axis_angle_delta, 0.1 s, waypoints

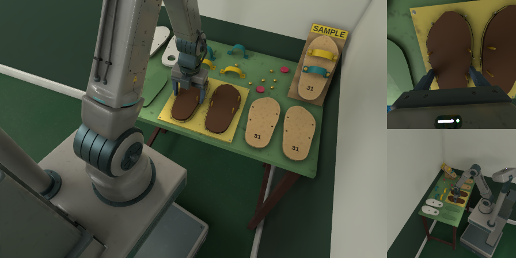R 427 40 27, -1 0 -100, 22 -98 -1, 86. Base. Camera -94 -294 700, 50 29 -82, 55 -84 3

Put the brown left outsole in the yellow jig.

position: 0.0 0.0 -0.4; rotation: 0.25 -0.15 0.96 0.7; gripper: 8.6
base: 0.0 0.0 0.1
